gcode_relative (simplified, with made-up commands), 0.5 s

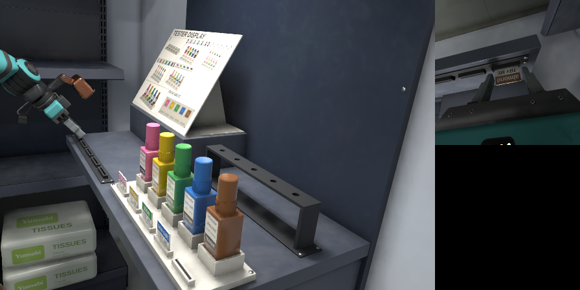R 398 407 833, 62 26 -74, -38 92 0, 60. Camera 650 -708 1165, 17 94 -31, 99 -15 9

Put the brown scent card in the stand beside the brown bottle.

G91 G1 X0.5 Y-0.9 Z7.2 A0.0 B0.0 C0.0 S38.7
